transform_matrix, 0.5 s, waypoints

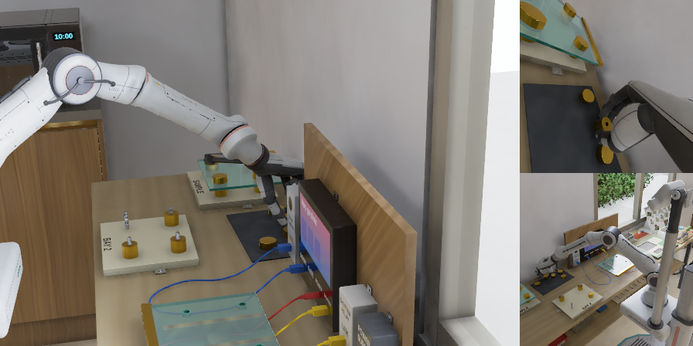R 815 333 32, 23 -10 -97, 71 70 10, 26, tips 22 41 176, 33 87 178, 8 90 178, -14 57 83, -30 58 75. Base. Camera 459 -1535 829, 14 93 -34, 99 -16 -3
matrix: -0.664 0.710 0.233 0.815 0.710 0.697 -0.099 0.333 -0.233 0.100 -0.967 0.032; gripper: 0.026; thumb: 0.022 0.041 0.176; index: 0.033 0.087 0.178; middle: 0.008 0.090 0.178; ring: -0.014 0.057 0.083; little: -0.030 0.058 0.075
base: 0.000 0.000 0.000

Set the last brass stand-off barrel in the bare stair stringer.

matrix: -0.675 0.696 0.245 0.813 0.698 0.710 -0.096 0.333 -0.240 0.106 -0.965 0.075; gripper: 0.011; thumb: 0.023 0.065 0.169; index: 0.032 0.075 0.174; middle: 0.008 0.078 0.173; ring: -0.014 0.061 0.079; little: -0.031 0.060 0.072
